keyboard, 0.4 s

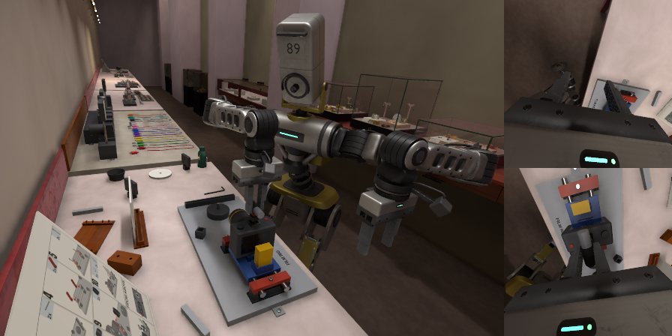R 29 341 580, 0 100 0, -90 0 -44, 21. L 285 346 463, 0 100 0, -89 0 -45, 64. Base. Camera 1354, 3 38 92, 100 -7 0

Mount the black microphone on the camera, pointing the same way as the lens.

R> f14 x10
